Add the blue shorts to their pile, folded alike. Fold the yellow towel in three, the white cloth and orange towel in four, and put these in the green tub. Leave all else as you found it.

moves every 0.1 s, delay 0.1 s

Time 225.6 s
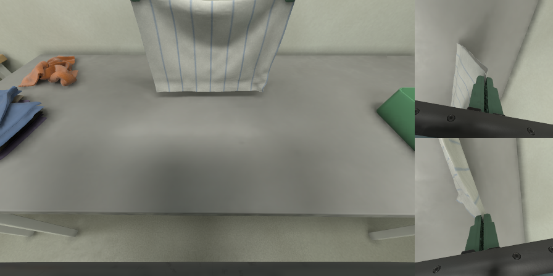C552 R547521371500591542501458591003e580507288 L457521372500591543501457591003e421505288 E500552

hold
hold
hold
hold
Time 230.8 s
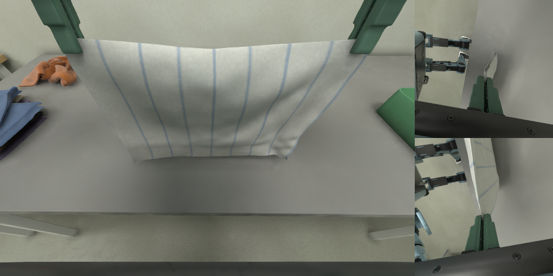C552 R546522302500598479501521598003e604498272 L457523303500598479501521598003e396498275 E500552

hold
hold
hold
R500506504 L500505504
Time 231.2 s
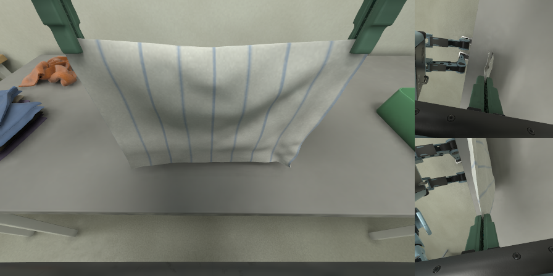C552 R546522302500598479501521598003e604498272 L457523303500598479501521598003e396498275 E500552

R500512508 L500512508
R500518514 L500517514
R500519519 L500519518
R500518522501500500500 L500518522501500500500
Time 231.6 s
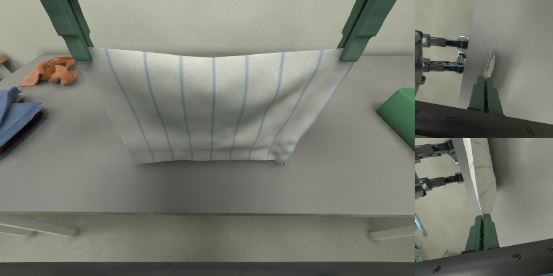C552 R546528307500598479501521598003e603501274 L457528307500598479501521598003e397502278 E500552

R500516524502500500500 L500516525502500500500
R500514525502500500500 L500514525502500500500e508505507
R500514525502500500500e493504507 L500515525502500500500e509504506
R500516524503500500500 L500516524502500500500
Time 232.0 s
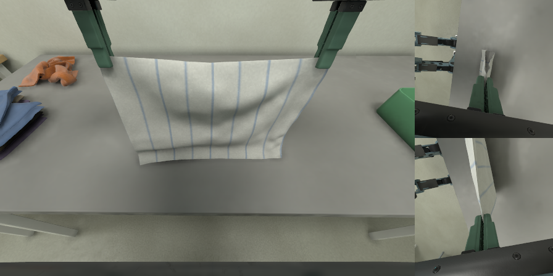C552 R546536318500598481501519598003e600504278 L457536319500598482501518598003e400504281 E500552

R500517523 L500517523502500500500
R500519522502500500500 L501518522502500500500
R500520521502500500500 L501520521502500500500
R500520520 L500521520502500500500
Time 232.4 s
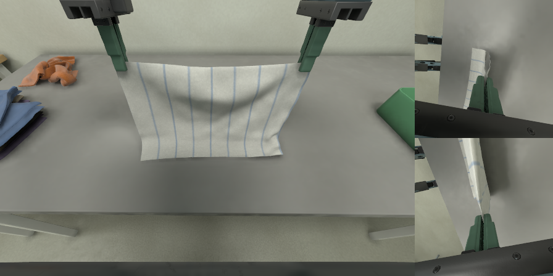C552 R546542327500599484501516599003e597508282 L457542328500599484501516599003e403509285 E500552

R500521520502500500500 L500521520502500500500
R500522520502500500500 L500522520502500500500
R500522520502500500500 L500521520502500500500e506509505
R500522519502500500500 L500521520502500500500e507508505
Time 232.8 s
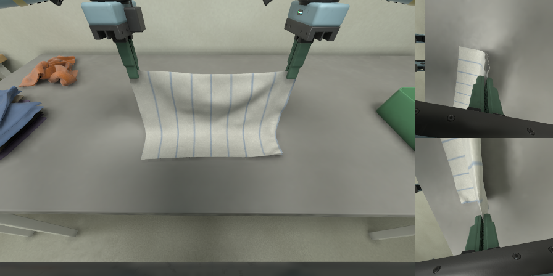C552 R546552335500599486501514599003e594512285 L457552336499599486501514599003e406513288 E500552

R500522519502500500500 L501522519502500500500e508509506
R500522519502500500500 L500523519502500500500e507510505
R500522520502500500500 L500522519502500500500
R500522519503500500500 L500522519503500500500
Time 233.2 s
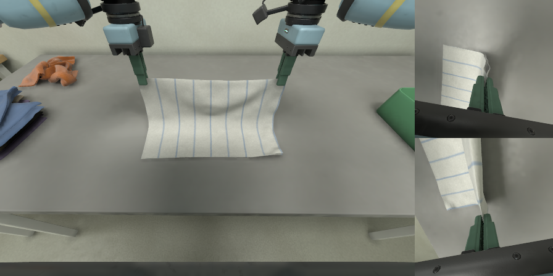C552 R546561343500599489501511599003e591517288 L457561344500599489501511599003e410517290 E500552

R501521519503500500500 L500521519503500500500
R500522519503500500500 L500522519503500500500
R499522519 L501522519
R500522518503500500500 L500522519502500500500
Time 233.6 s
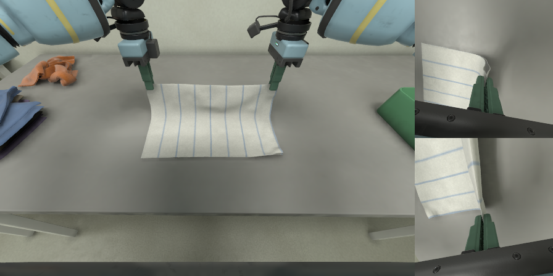C552 R547571352500600493501507600003e586522291 L457571353500600493501507600003e414523293 E500552

R500523518 L500522519503500500500
R501523518503500500500 L500523518503499500500
R500523518503500500500 L500523518503500500500
R500523518503500500500 L500523518503500500500
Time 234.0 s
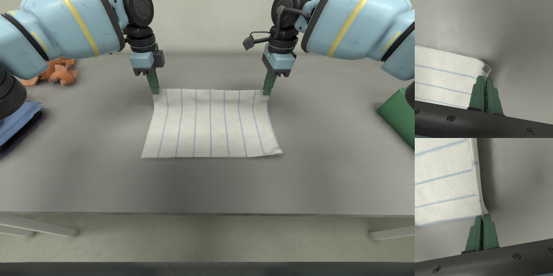C552 R547580360500600496501504600003e582528294 L457580360500600496501504600003e420529295 E500552

R500522517503500500500 L500522517503500500500
R500518514 L500518514
R500512509 L500512510502500500500
R500506505501500500500 L500506505
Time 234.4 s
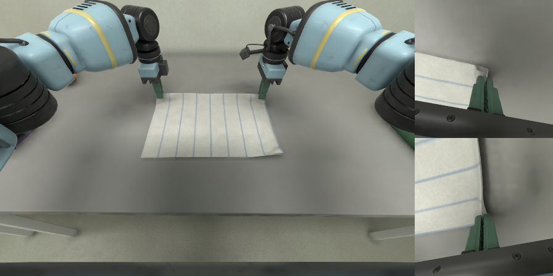C552 R547589366500600499501501600003e576533295 L457589367500600499501501600003e426534296 E500552

hold
R500501500
hold
hold
R500503500500500500531 L500502501500500500531
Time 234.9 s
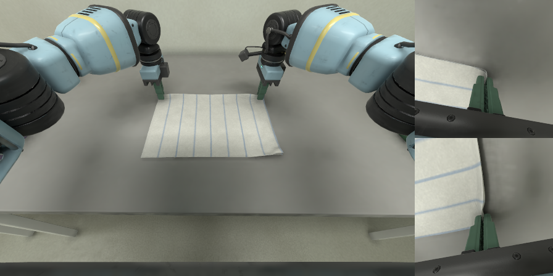C552 R547589367500600500501500600003e575533296 L457590368500600500501500600003e426534297 E500552

R500505502500500500537 L501503503500500500537
R500503503 L501502504
R500497504500500500522 L500498504500500500519
R500489503 L499490503
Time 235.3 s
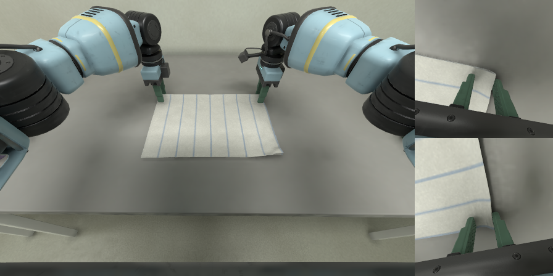C552 R547590368500600500501500600044e573534296 L457590369500600500501500600044e429535297 E500552

R500483502 L501483502500499500500
R499481501500496499500 L502480497500496500500e498485498
R498483500500492499503 L502482490500492500504
R496480499500487498500 L502478483500487500500
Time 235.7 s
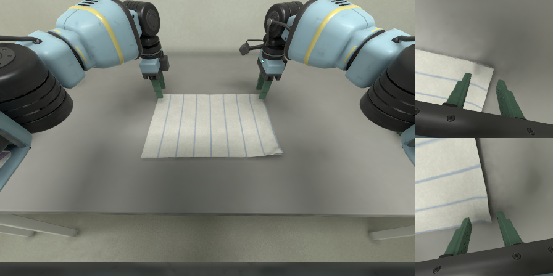C552 R546583369501600500495500600047e571530296 L458583368500600500495500600048e427530296 E500552

R495478499501484497503 L504476479500484500500
R494479499501483496500 L506477477500483500500
R494485499501483496500 L507482477499483500503
R492492500501482497500 L508490477499483500500
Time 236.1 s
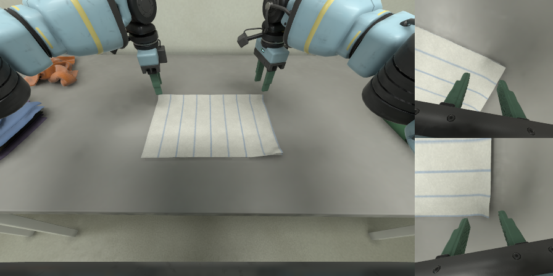C552 R544576368505600502474500597050e568526296 L460575360500600501474499597051e417523294 E500552

R491497500501482497500 L510495476499482500500
R490500501502483498500 L511499475500482500500
R489500501502483498503 L512498475500482500500e488491494
R488500500502483498500 L514499474499483499500
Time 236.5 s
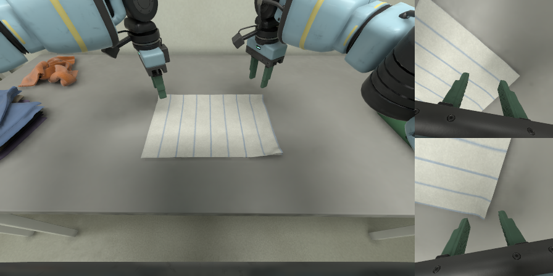C552 R540574369508599506447499585053e568525295 L465572348499600501447499585051e411520291 E500552

R486500500502483498500 L516499474499483499503
R486500501502483498500 L517499474499482500500
R484500501502482498500 L518499475500482500500
R483500501503482498500e495495499 L520499475500482500500e499499499
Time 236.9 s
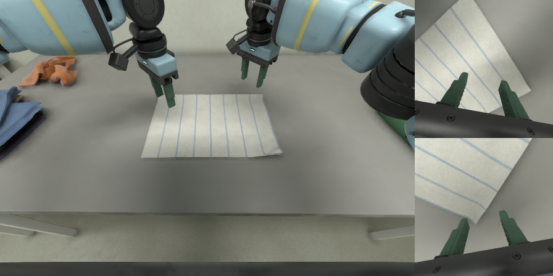C552 R534574369509599511427499568053e566525295 L472572337500600500427500568054e409518290 E500552

R482500501503483498503 L520499476500483500500e504492499
R481499501502483498500 L521500476499483500500e508488499
R480500501502483499500 L521500477499482500500
R479501501502483499500 L522501477500482500503
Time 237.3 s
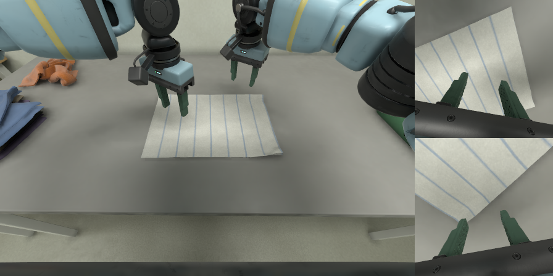C552 R525574369508598517412499547056e563523295 L481572326500600500412500547054e412514290 E500552

R479501501502483498500 L523500479500483500500
R476503501502482499500 L524504480500483500500
R472507501503482499500 L526509481500482500500
R469511501503483499500 L528515481499482500500
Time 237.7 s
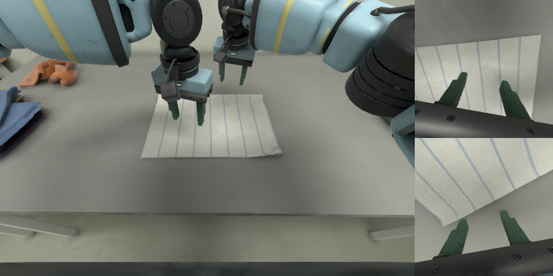C552 R515575370505597522402500522056e558524296 L491574317500600501403499522057e418513291 E500552

R468512501503484500500 L529518483499483500500e523502505
R473511501502487500500 L524516487500486500500e519500503
R482508501501491500500 L516511491500491500500
R490504501501495500500 L508505495500495499500
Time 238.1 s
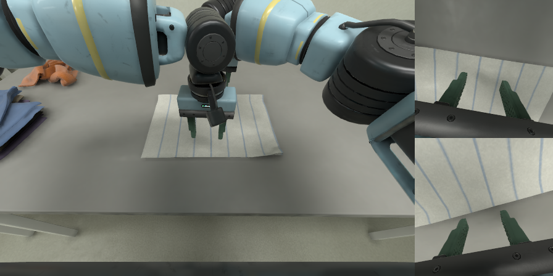C552 R504580370501597525400500502056e551528296 L501580311499600500400499502057e426513293 E500552

hold
L500500500500500500500
hold
R500501500 L500501500
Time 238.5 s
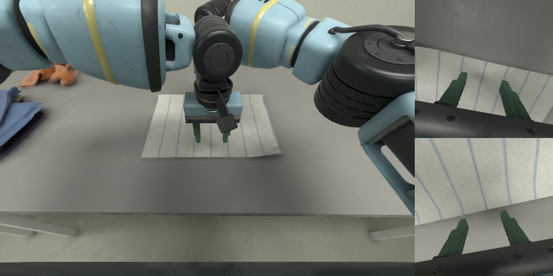C552 R503580370500597526400500501056e551528296 L502580311500600500400500501057e427514293 E500552

R499505500 L499506499
R498511500 L499512498
R498518500 L499519498
R498522500 L499523498
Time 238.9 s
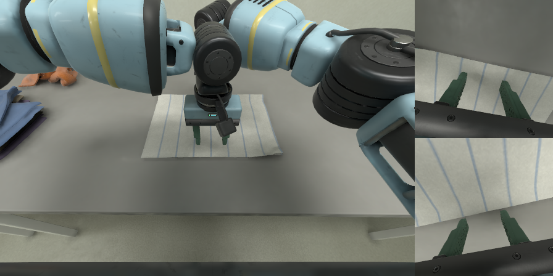C552 R502584370500597526400500501056e550530296 L501584310500600500400500501057e427516293 E500552

R499519499 L499521498
R499513499 L500514499
R500506499
L500502500
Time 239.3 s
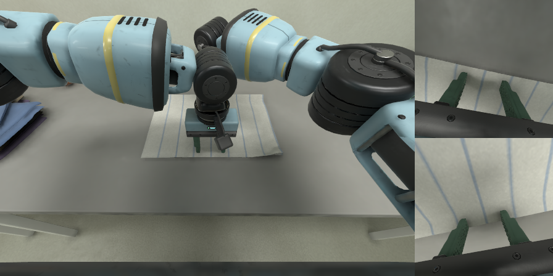C552 R502591370500597526400500501056e550533296 L501592310500600500400500501057e427520294 E500552

hold
hold
R500502501 L500502500
R500504501 L500504500e502499500
R500505500 L500505500
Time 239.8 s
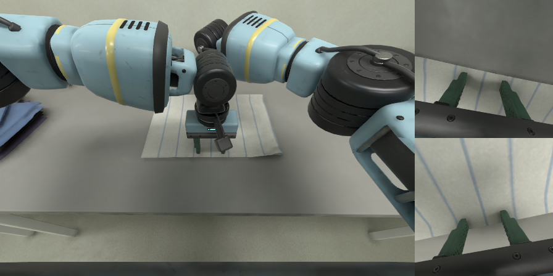C552 R502591370500597526400500501056e550534296 L501592310500600500400500501057e427520294 E500552

R500504500 L500504500
R500503500 L500503500500500500497
hold
hold
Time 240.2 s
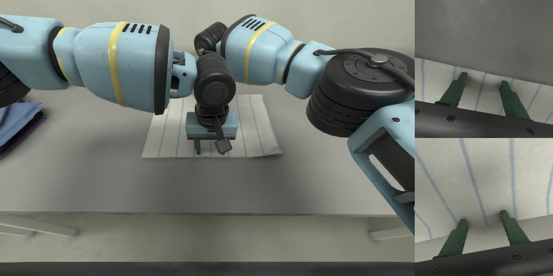C552 R502592370500596526400500501056e550534296 L501593310500600500400500501054e427520295 E500552

hold
hold
R500503500499500500490 L500503500500500500492
hold
hold
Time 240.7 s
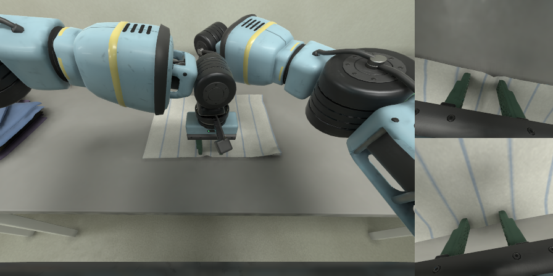C552 R502592370501597526400500501046e550534296 L501593310500600500400500501047e427520295 E500552

hold
R500503500500500500490 L500503500500500500490
hold
hold
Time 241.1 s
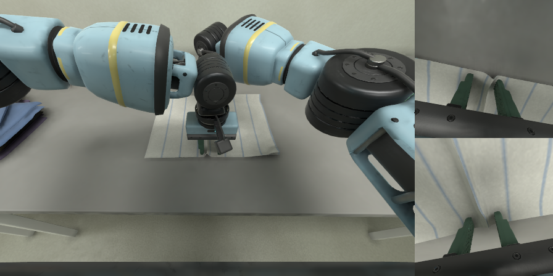C552 R502592370501597526400500501037e550534296 L501593310500600501400500501037e427520295 E500552

hold
R500503500500500501490 L500503500499500500490
hold
hold
hold
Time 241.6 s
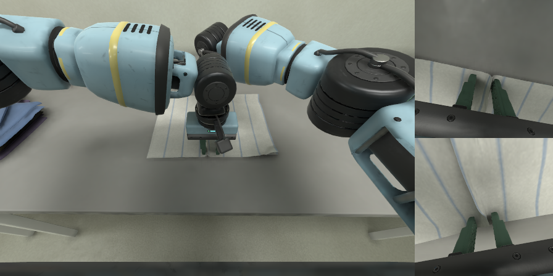C552 R502592370500596526400500501027e551534296 L501593310500600500400500501027e427520295 E500552

R500503500499500500490 L499503500500500500490
R500503500499500500490
L500503500
hold
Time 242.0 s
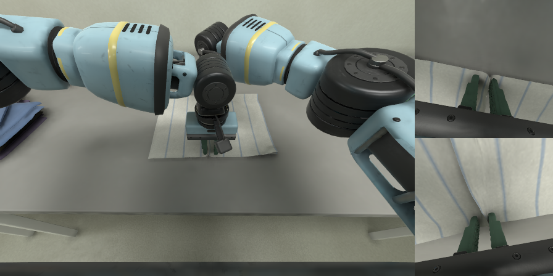C552 R502592370500597526400500501018e550534296 L501593310500600500400500501019e427520295 E500552

R500503500500500500491 L500503500500500500491
R500503500500500500491 L500503500500500500491
R500503500500500500492 L500503500499500500495
R500503501500500500495 L500503500499500500495
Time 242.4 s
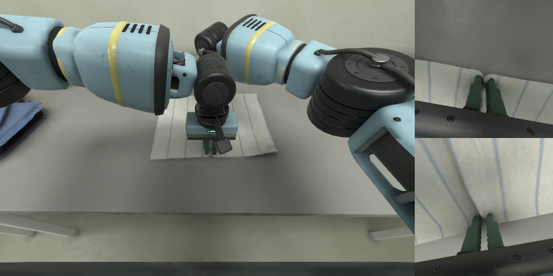C552 R502592370500597526400500501008e551534296 L501593310500600501400500501010e427520295 E500552

L500503500500500500495
hold
R500503500
hold
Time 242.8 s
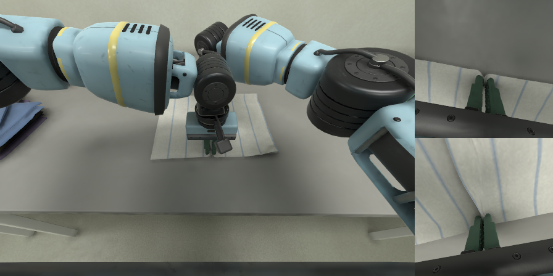C552 R502592370500597526400500501004e551534296 L501593310500600501400500501006e427520295 E500552

hold
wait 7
R501496500 L500495500499501500500
R503487500499502500500 L500486499499502500500
R505476500499503500500 L500476499500503500500
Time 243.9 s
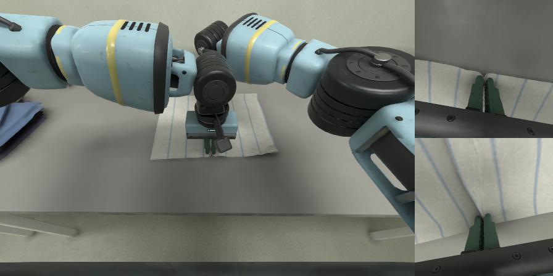C552 R502590370500597526400500502004e551533296 L501590310500600500400500502005e426519294 E500552

R505469499499504500500 L499469497500503500500
R506467498500504500500 L499466498500504500500e498481494
R507468498500504500500 L499467499500504500500
R509469498499503500500 L499468499500504500500
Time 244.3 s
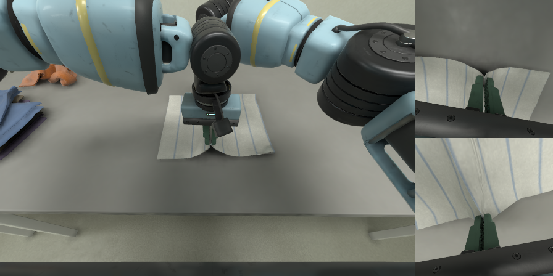C552 R505576369502597525400500508004e552526295 L501577309500600500400500508005e425512292 E500552

R510469498499504500500 L499468499500504500500
R510468498499506500500 L498468500500506500500
R511468498498508500500 L497467500500508501500
R512468497498510500500 L495468500500509501500e497486493
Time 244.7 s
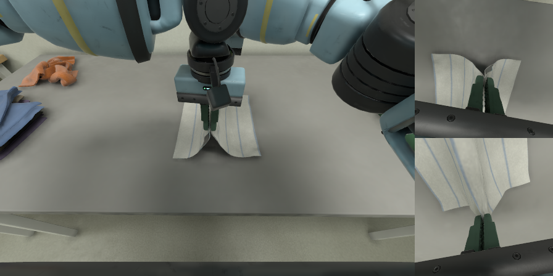C552 R509563369504597523401500516004e552519294 L500563309500600500401500517005e424507290 E500552

R514468496498510501500 L493468501500510500500e496486493
R515470496498510501500 L492470501500510500500e495489494
R515472496498510500500 L492472501500510500500e495492495
R514477495498511500500 L491476502500511500500e495493495
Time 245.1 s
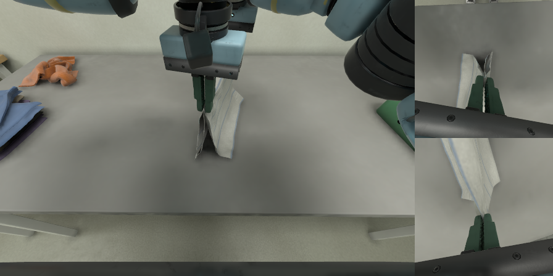C552 R516550367506598519405500531004e552513292 L497550309500600500405500531005e422502287 E500552

R513480495498512501500 L491480502500512500500
R513482494498513501500 L490483503500513500500
R513484493498513500500 L489485505500513500500
R513486493499513500500 L488485507500513500500
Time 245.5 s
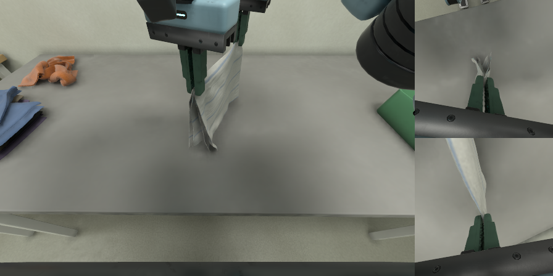C552 R521541364508599515412500548004e552509291 L493541311500600500412500548005e420500286 E500552

R513487492499513501500 L488486508500514501500
R513488491499514501500 L487488508500514501500
R512488491499514501500 L487489508500513500500
R509489491498514501500 L487489509500513500500
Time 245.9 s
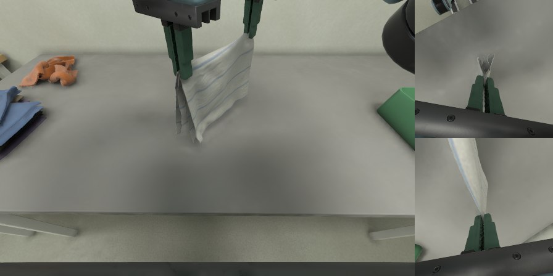C552 R527536360510599512424499565004e557506290 L487536314500600500424500565005e417500285 E500552

R508490490498513501500 L487490510500514500500e495498498
R507491490499513500500 L487491510500514500500
R507490489500514500500 L488490510500513500500
R505491488500514500500 L488492510500513500500
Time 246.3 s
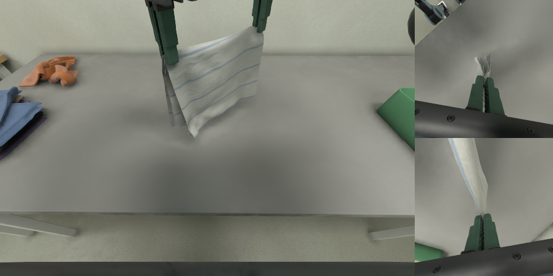C552 R529532356511599509438500579004e560503289 L482532319500600500438500579005e416500285 E500552

R505491488499514501500 L488492511500514500500
R504492488499513501500 L489492511500514500500
R504493487500513501500 L489492511501514500500
R503493486500513500500 L490493512501513500500
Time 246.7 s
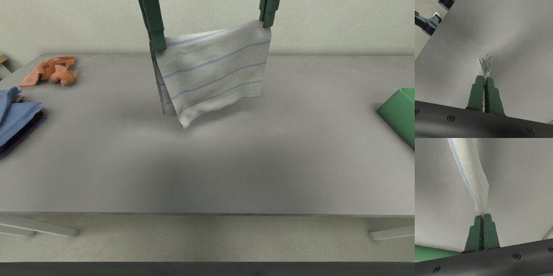C552 R531528351511599506455500589004e566501287 L477529324500600500456500590005e415501285 E500552

R502494486499514500500 L490494512500513501500
R500494486499514501500 L490494513500514501500
R500494486500514501500 L491495513500514500500
R499494486500513501500 L492495513500513500500
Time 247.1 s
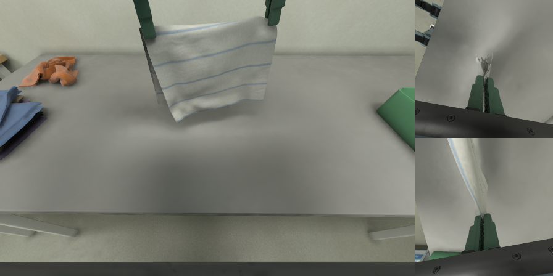C552 R532525344511599503477500597004e570498286 L473526330500600500477500597005e416502286 E500552

R498496486499513501500e506493495 L492495512500513500500e504497499
R497496486499514500500 L492496513500514500500
R496496485500513500500 L493496513501513500500
R497497488500510500500 L495497511501510500500
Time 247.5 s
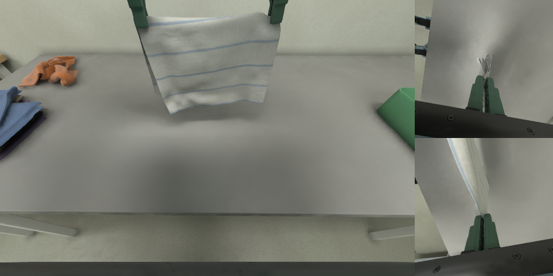C552 R530524338511599501494500600004e572496284 L470524335500600500494500600005e418501286 E500552

R498498492500507501500 L497498507500507500500
R499499496500504501500 L498499504500504500500
hold
hold
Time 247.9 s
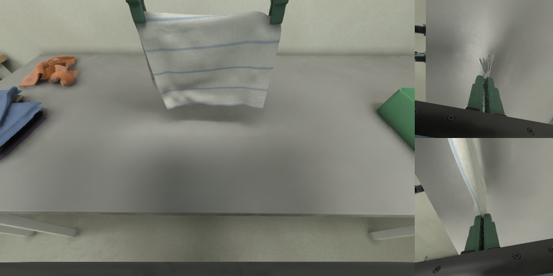C552 R530523336510599500501500600004e573495283 L469523337500600500501500600005e419501286 E500552

hold
hold
hold
hold
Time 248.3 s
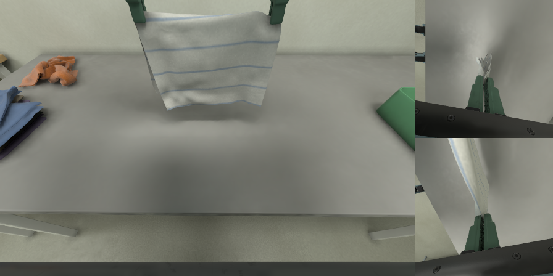C552 R530523336510600500501500600004e573495283 L469523337500600500501500600005e419501286 E500552

hold
R500500500
hold
hold
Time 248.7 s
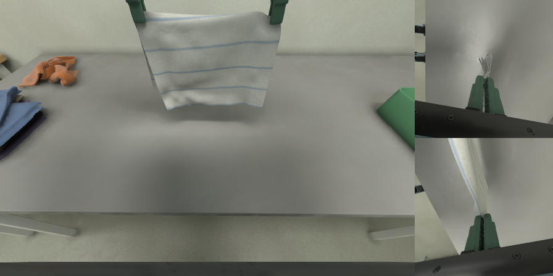C552 R530523336510599500501500600004e573495283 L469523337500600500501500600005e419501286 E500552

hold
hold
hold
hold
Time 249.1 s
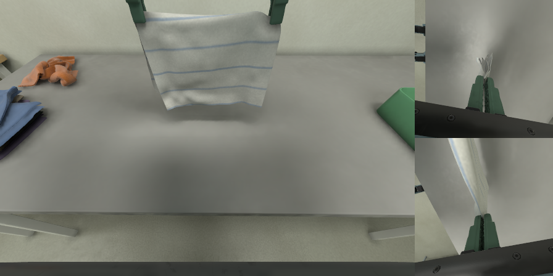C552 R530523336510599500501500600004e573495283 L469523337500600500501500600005e419501286 E500552

hold
hold
R500496498 L500496498
R500491496 L500492495
R500487493 L500487493
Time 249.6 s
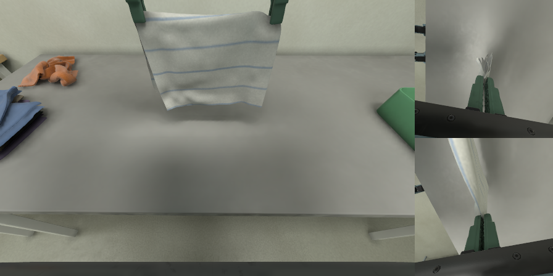C552 R530522336510599500501500600004e573494283 L469522336500600500501500600005e419501286 E500552

R500485492 L500484492
R500487493 L500486493
R500490495 L500491495
L499496498
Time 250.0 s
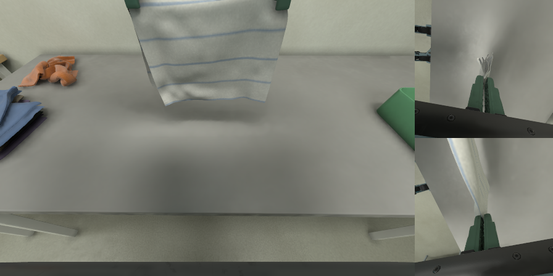C552 R529516333510600500500500600004e573492281 L469516333500600500500500600005e420497284 E500552

hold
L500500500
hold
hold
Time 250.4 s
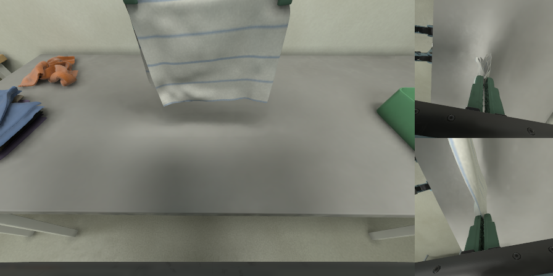C552 R529516332510600500501500600004e573492281 L469516333500600500500500600005e420497284 E500552

hold
hold
B500499500
B500497500
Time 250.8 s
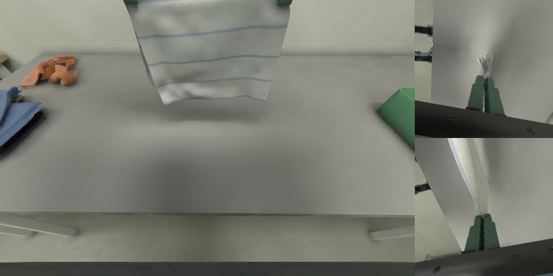C552 R529516332510599500501500600004e573492281 L469516333500600500501500600005e420497284 E500552

B500495500
B500493500
R501499500 B500492500
B500490500
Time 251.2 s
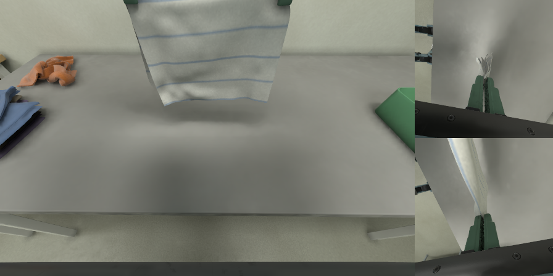C552 R529516332510599500501500600004e573492281 L469516333500600500501500600005e420497284 E500552

B500488500
B500486500
B500485500
B501483500
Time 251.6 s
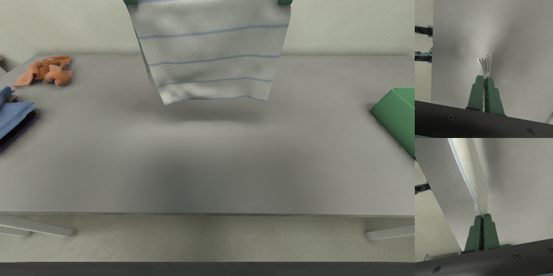C552 R530516332510599500501500600004e573492281 L469516333500600500501500600005e420497284 E500552

B501482500
B500480499
B500478499
B500477500
